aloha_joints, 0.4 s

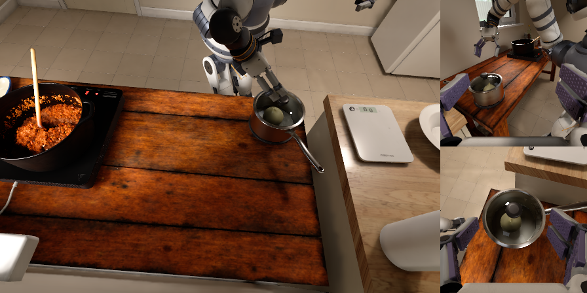R joints 170 -12 -57 108 64 -95 50, 375 -276 244, 32 58 -75, 87 -49 0, 100. L joints 144 71 66 112 7 -63 94, 308 112 321, -20 -98 -7, -97 21 -7, 120. Torso joints 407. Camera 624 -725 696, -35 36 -87, 66 75 5
[2.513, 1.235, 1.149, 1.959, 0.129, -1.097, 1.648, 1.00, 2.964, -0.216, -0.990, 1.884, 1.120, -1.662, 0.881, 0.83, 0.407]

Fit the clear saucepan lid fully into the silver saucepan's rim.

done
